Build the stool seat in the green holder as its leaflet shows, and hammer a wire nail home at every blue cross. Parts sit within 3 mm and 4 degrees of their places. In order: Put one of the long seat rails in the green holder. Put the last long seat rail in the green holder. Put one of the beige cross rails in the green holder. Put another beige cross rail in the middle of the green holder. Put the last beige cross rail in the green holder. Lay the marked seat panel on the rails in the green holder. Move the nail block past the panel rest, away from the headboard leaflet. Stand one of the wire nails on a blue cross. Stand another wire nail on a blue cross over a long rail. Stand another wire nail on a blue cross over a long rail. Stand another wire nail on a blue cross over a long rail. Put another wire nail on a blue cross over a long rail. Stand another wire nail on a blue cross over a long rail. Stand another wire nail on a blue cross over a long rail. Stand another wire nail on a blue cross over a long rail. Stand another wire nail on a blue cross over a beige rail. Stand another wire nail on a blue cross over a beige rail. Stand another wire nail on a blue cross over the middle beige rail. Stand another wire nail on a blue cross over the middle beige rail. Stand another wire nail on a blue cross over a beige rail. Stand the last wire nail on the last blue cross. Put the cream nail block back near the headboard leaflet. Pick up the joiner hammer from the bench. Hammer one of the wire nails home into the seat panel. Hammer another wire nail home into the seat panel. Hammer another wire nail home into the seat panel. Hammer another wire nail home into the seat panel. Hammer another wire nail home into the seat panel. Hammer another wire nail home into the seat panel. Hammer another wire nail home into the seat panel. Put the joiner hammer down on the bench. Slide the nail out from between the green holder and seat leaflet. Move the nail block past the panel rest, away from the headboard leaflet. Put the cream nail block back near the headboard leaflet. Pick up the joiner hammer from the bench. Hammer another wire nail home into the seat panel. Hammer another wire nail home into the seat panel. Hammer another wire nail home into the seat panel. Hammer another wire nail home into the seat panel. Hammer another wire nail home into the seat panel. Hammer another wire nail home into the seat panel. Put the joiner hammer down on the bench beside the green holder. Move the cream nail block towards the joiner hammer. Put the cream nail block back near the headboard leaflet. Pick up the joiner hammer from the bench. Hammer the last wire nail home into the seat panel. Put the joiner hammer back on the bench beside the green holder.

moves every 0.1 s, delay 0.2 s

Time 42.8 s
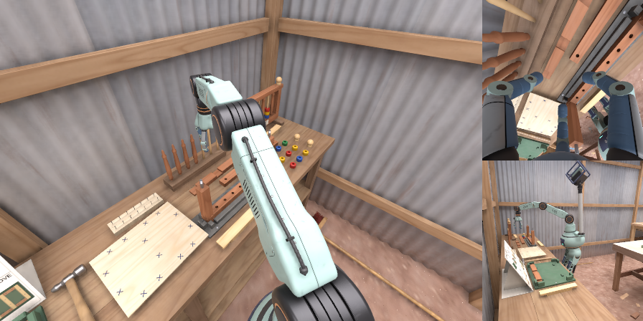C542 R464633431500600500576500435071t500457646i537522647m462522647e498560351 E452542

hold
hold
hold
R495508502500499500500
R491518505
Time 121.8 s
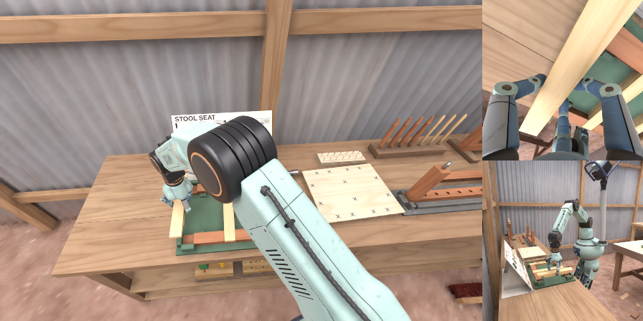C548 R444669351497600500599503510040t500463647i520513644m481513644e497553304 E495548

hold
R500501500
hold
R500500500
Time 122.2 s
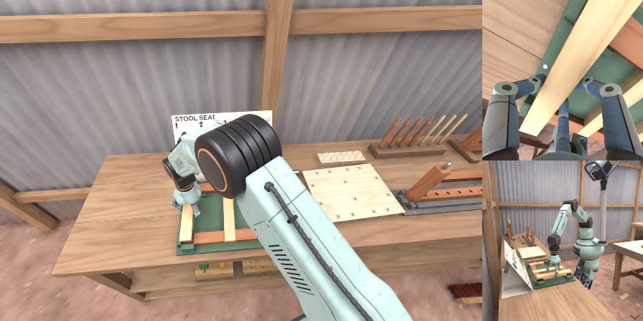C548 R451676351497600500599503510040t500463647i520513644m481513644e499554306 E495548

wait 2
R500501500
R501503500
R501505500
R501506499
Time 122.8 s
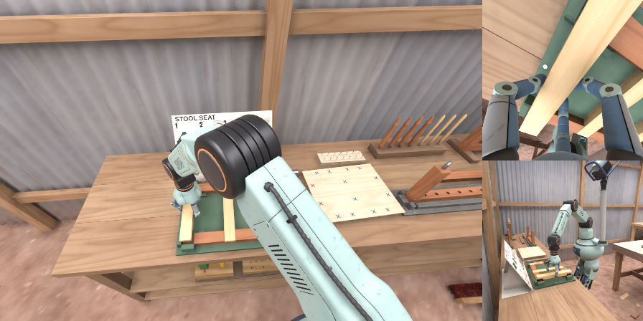C548 R451676351497600500599503510040t500463647i520513644m481513644e498554306 E495548

R500505499
R500505500
R500505501t500528488i496482495m503481494
R500505500
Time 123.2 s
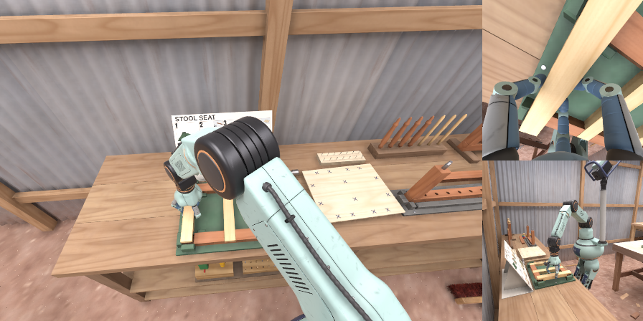C548 R452679351497600500599503510040t500463647i520513644m481513644e498556306 E495548

R500505500
R500506500t500527491i482488490m518488490
R500506500
R500505500
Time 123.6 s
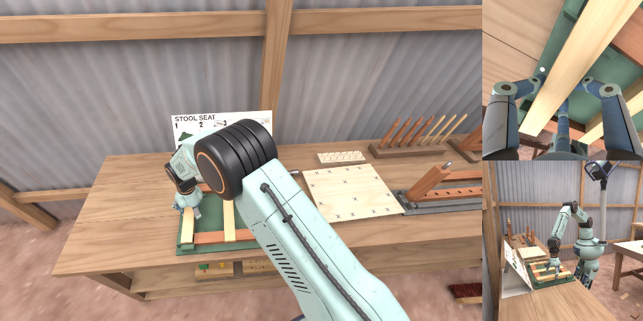C548 R452681351497600500599503510040t500463646i520513644m481513644e498557307 E495548

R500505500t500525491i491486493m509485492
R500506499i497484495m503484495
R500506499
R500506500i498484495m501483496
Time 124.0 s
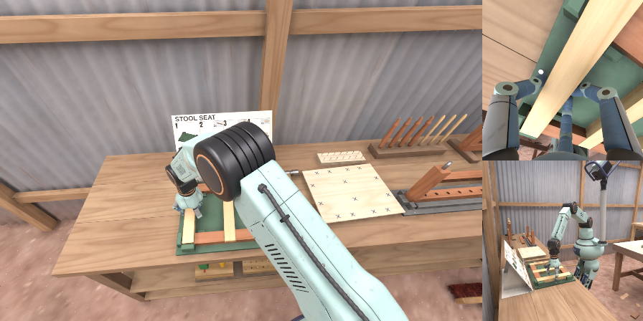C548 R452683351497600500599503510031t500465646i510515641m491515641e497559308 E495548

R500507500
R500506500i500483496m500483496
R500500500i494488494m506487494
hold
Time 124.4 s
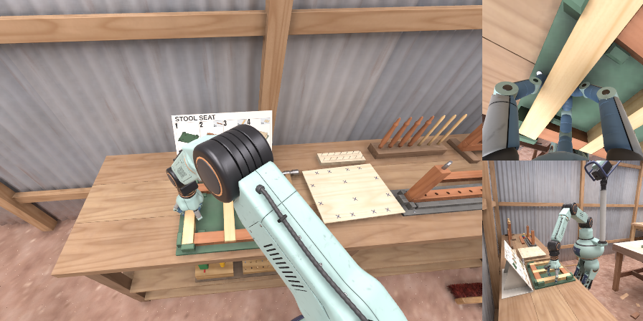C548 R452686351497600500599503510030t500465646i510514641m491514641e497561308 E495548

hold
hold
hold
hold
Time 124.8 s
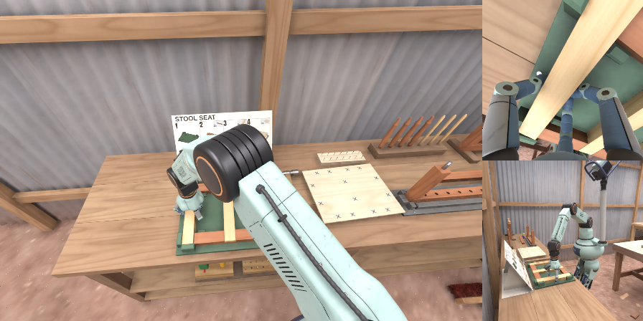C548 R452686351496600500599504510029t500465646i508515639m493514639e497561308 E495548

R500500501500500500500
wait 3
R499499500
Ri496490497m504490496
Rt500518494i502494500m498493500
Rt500504498i515501505m484501505
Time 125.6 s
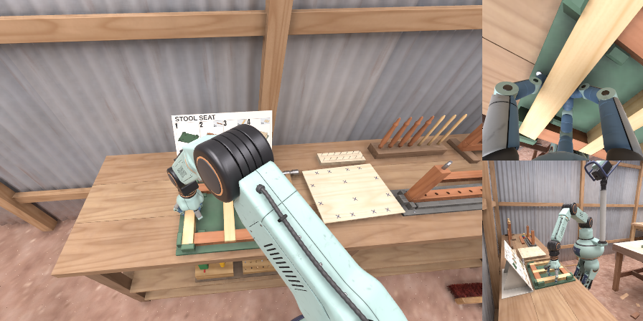C548 R452686351496600500599504510029t500465646i507514639m493514639e497561308 E495548

Rt500494500i525507507m474507507
Rt500493500i528508506m472508506
Rt500492501i524506504m475506504
Ri514503501
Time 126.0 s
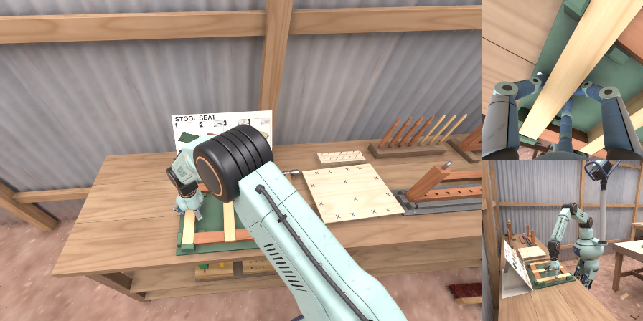C548 R451686351496600500599504510035t500465646i513517642m488517642e497561308 E495548

Rt500499501i509500501m488501501
R501500499t500501500
R501491499m495500500
R500479500t500507500i497499500m503499500
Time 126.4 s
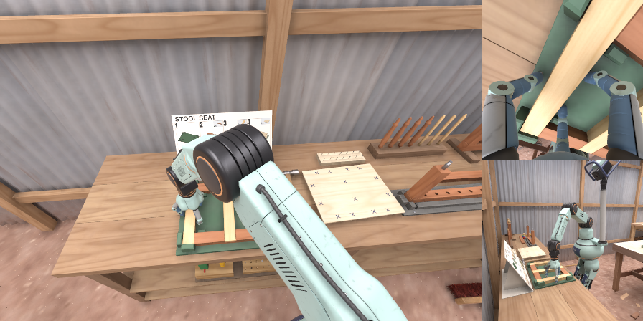C548 R451685351496600500599504510073t500457647i540522647m461522647e497561308 E495548

R500464500t500513500i489496500m510496500
R501453501t500513500m511496500
R505447506501498501500t500506500i488495500m511495500
R512450513502496501500t500503499i490495499m511495499
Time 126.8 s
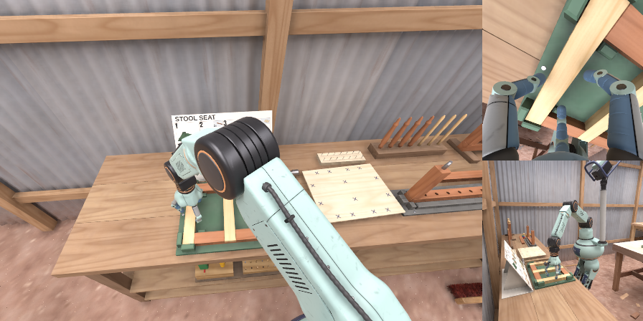C548 R452676351496600500599504510068t500464647i539521647m460521647e499554306 E495548

R525472527505493502500t500507498i492496498m508496498
R537499539508489503500t500501500i496497500m504498500
R544511543509487503500t500504499i494496498m506497498
R547512541510487502500t500509496i486492494m514492495
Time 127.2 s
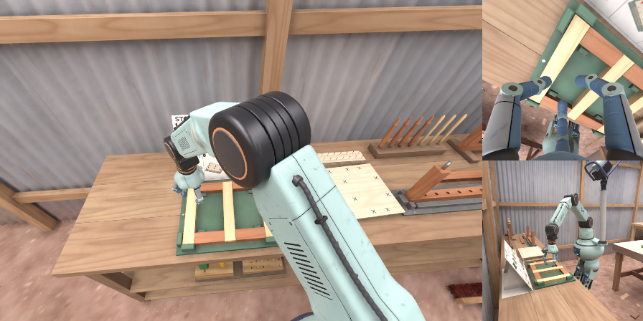C548 R457658358494600505599506516043t500473646i526515647m473515646e507542303 E495548

R549511538511488501500t500498500i500501500m501500500
R551510536512488499500i504503502m497502502
R553508534512489498500
R554507531512489497500t500497501
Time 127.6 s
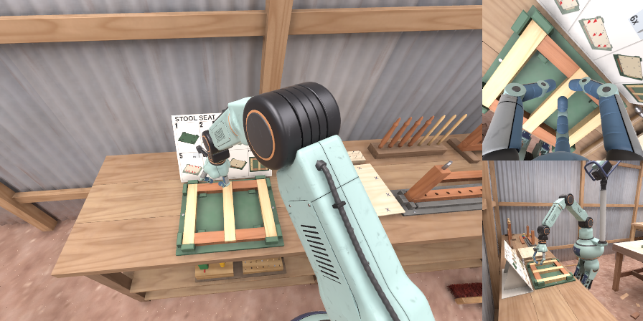C548 R477662376488598517593505535024t500479644i517510643m482510643e518543310 E495548

R556506528512489495500
R556505525512489494500
R558504522512490493500
R557503519511491492500
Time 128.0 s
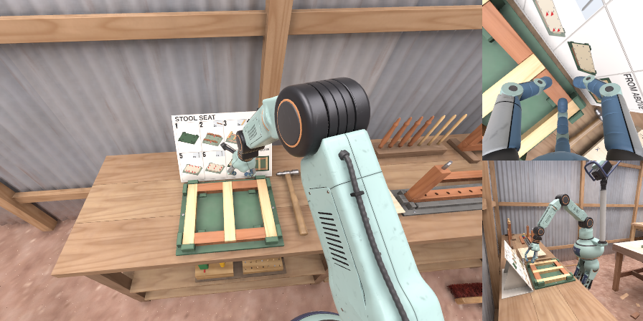C548 R501665391488594532586494551040t500472646i524514647m476514646e529543315 E495548

R541501512508494494500
R523500506505497496500
R516500504503498497500
R515500504502498497500
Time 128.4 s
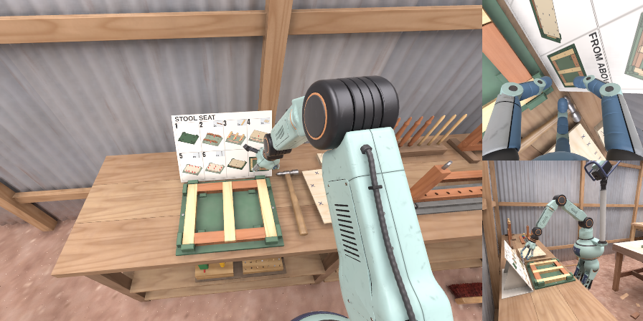C548 R523667400491589545577478560040t500472646i524514647m476514646e539543317 E495548

R516500504502498497500
R516500503503498497500
R515500503503498497500
R515500504502498497500
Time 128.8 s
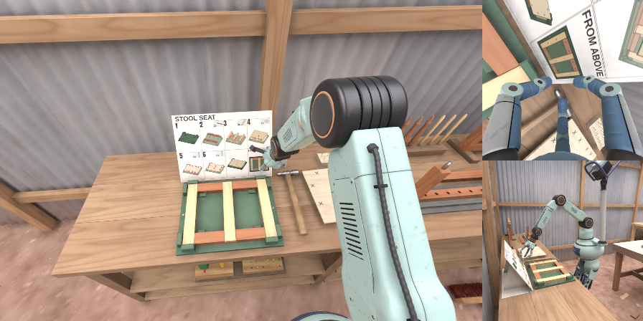C548 R530666401494587548574472561040t500472646i524514647m476514646e542543318 E495548

R511500503501499498500
hold
hold
R500498500
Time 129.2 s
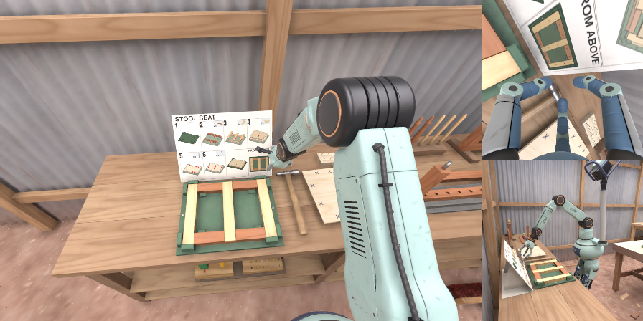C548 R536667403495586551571467562040t500472646i524514647m476514646e545543318 E495548

R500490501
R502480501
R513474501501498497500
R524474502503497495500
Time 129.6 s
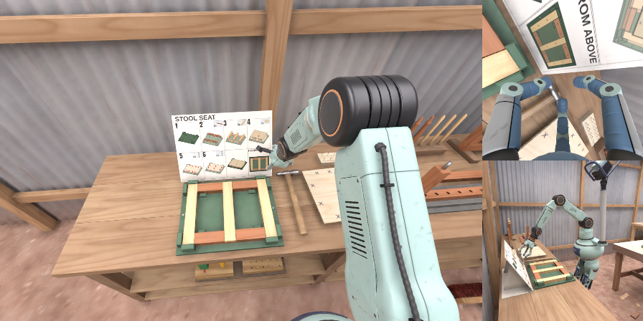C548 R536665403495586551571467562040t500472646i524514647m476514646e545542317 E495548

R523483502503497496500
R517495502502498497500
R513500503502498497500
R513500502502498497500
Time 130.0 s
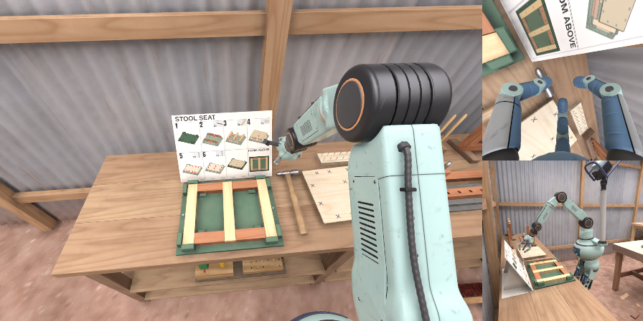C548 R543655404498584554567461563040t500472646i524514647m476514646e548536313 E495548

R514500502502499497500
R511500502501499498500
hold
R502499501
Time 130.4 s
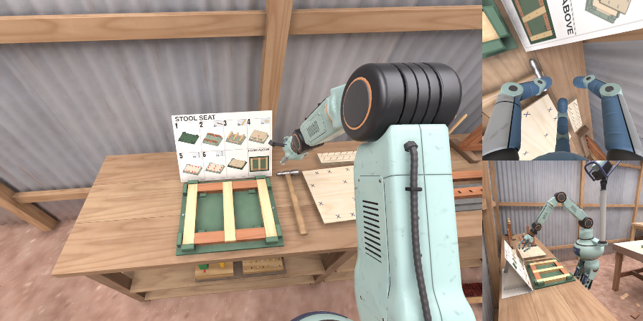C548 R549655405500583556564457564040t500472646i524514647m476514646e551536313 E495548

hold
hold
R500500500
hold
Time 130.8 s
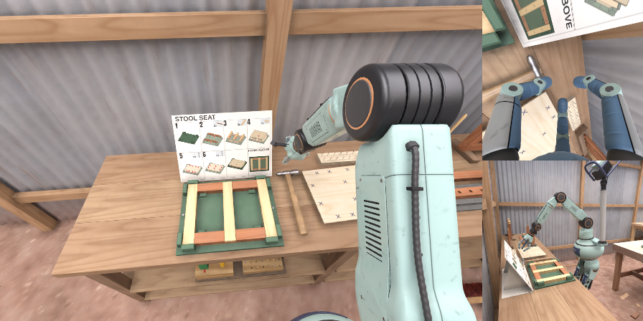C548 R551655405500583556563457564040t500472646i524514647m476514646e551536313 E495548

hold
R500490500
R503479500
R513473500502498498500
R526474501503497495500
R541483501505495491500
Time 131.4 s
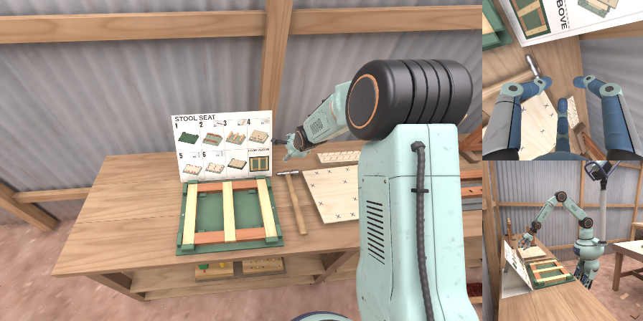C548 R551650405501583556563456564040t500472646i524514647m476514646e551534311 E495548

R554496500507494488500
R559500498508494485500
R560500495508494484500
R561499490508492483500
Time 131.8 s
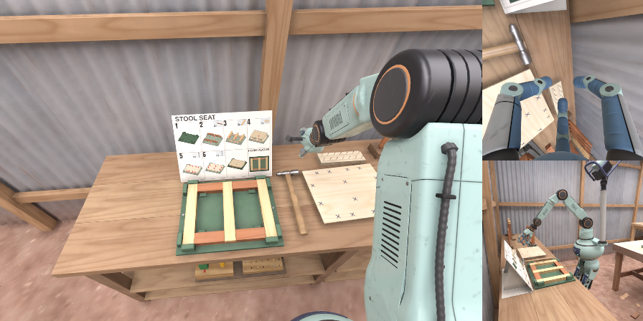C548 R568643406506578563552444564040t500472646i524514647m476514646e558530308 E495548

R559500485509489484500
R555500477511485485500
R548500468511480486500
R532501457511476491500
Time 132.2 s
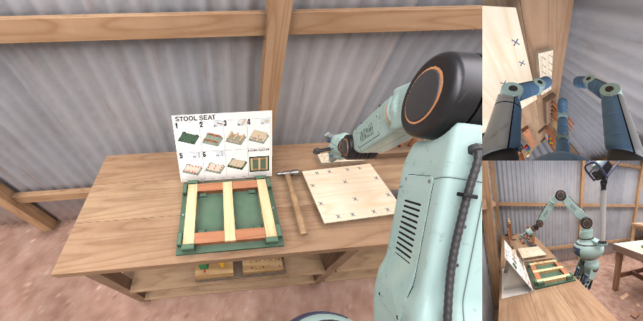C548 R594642402515566574528426561040t500472646i524514647m476514646e569531306 E495548

R516505451510475496500
R504518463507481500500
R499530480504489501500
R499530493
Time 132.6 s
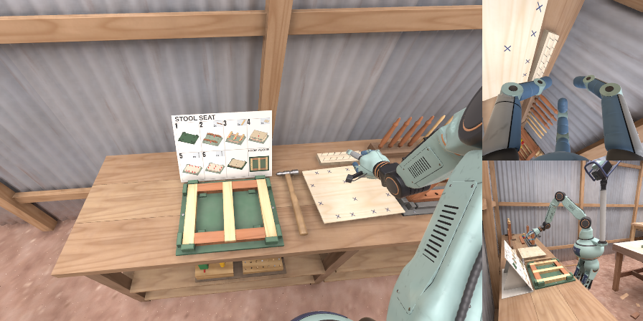C548 R609643385497552586497414552040t500472646i524514647m476514646e587533301 E495548

R500522498
R500511500
R500504500
hold
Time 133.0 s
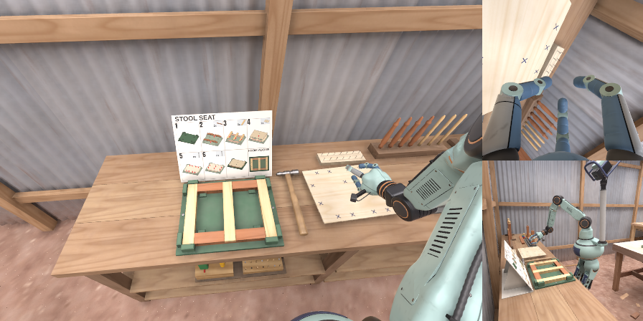C548 R608654380488548587493413548040t500472646i524514647m476514646e595542304 E495548

hold
B496499500
B486496500
B472492501
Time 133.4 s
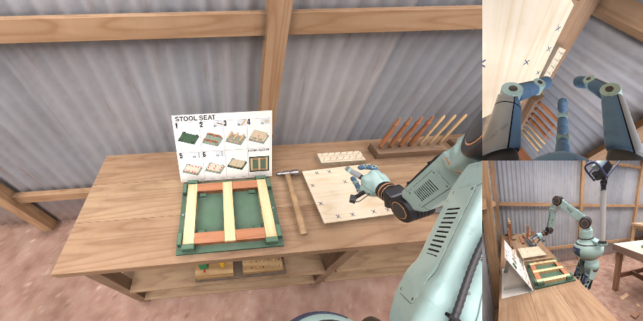C548 R608655380488549587493413548040t500472646i524514647m476514646e596543305 E495548

B458488501
B449485501
B446484501
B449485502
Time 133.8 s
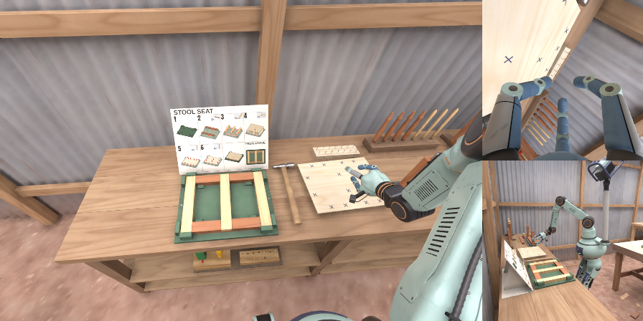C548 R608655380488549586493413548040t500472646i524514647m476514646e595543307 E495548

B456487501
B467490501
B481494501
hold
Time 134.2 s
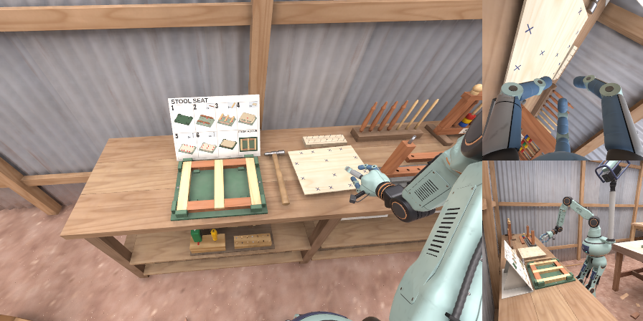C548 R608655380488548587493412548040t500472646i524514647m476514646e594542307 E495548

hold
hold
hold
hold
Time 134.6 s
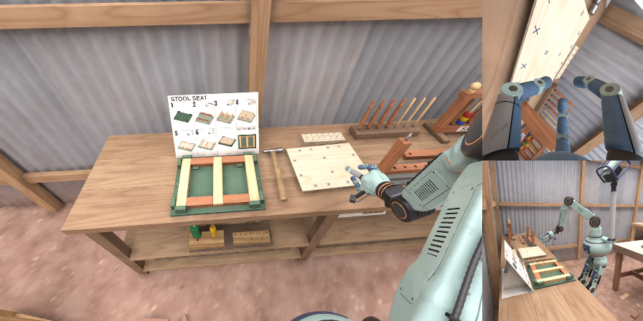C548 R608655380488549587493413548040t500472646i524514647m476514646e596542304 E495548

hold
hold
R499508500
R499517500
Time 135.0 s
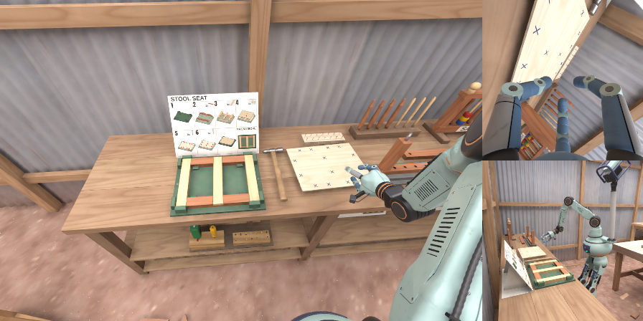C548 R608655380488549587493413548040t500472646i524514647m476514646e595543305 E495548

R499526500
R499531500
R500531500
R500529500
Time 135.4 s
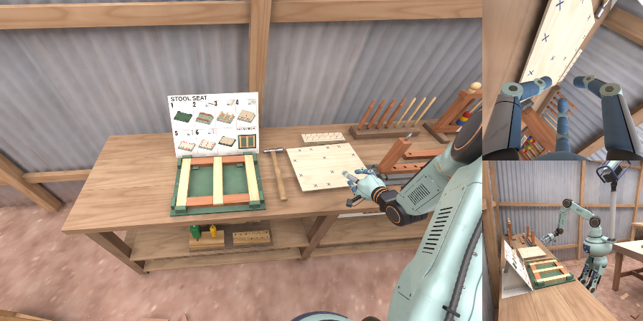C548 R608663380488549587493413548040t500472646i524514647m476514646e598548308 E495548

R500528500
R500527500
R500523500
R500517499
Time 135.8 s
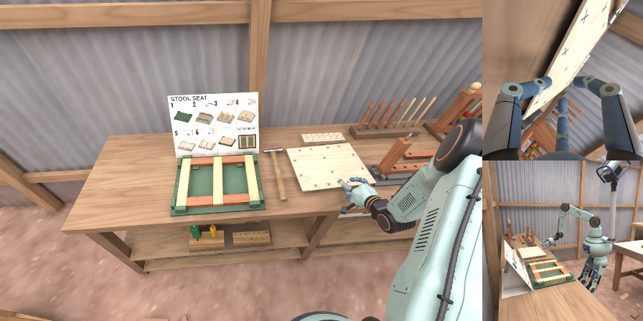C548 R608676380488549587493413548040t500472646i524514647m476514646e601560312 E495548

R500509499
R500503500
hold
hold
